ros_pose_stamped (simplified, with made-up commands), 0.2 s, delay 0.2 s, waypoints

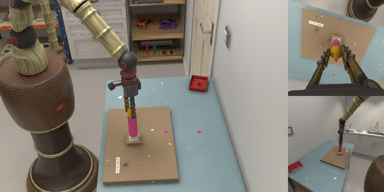R 623 117 230, 0 0 -100, -86 51 0, 38. Base. Camera 1429 -667 1275, -52 56 -65, 76 65 -4
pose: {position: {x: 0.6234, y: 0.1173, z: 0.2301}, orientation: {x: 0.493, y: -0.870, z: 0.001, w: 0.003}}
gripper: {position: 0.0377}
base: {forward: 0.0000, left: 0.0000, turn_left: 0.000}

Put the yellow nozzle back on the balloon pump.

pose: {position: {x: 0.6225, y: 0.1173, z: 0.2271}, orientation: {x: 0.255, y: -0.967, z: 0.000, w: 0.004}}
gripper: {position: 0.0283}
base: {forward: 0.0000, left: 0.0003, turn_left: 0.000}
